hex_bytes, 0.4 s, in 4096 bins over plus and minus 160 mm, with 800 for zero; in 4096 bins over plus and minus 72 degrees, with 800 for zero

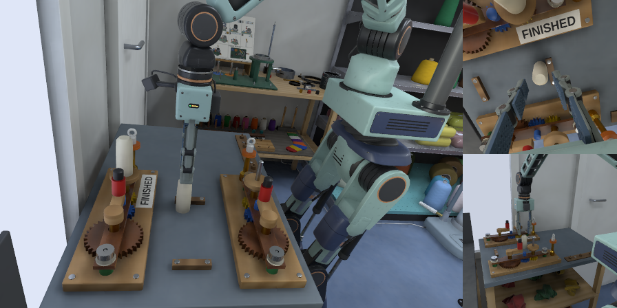R -45 336 567, 0 100 0, -14 0 99, 46. Base. Camera 447, 7 46 89, 99 -15 0

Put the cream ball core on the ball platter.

7F8803894800800800AB1800800800
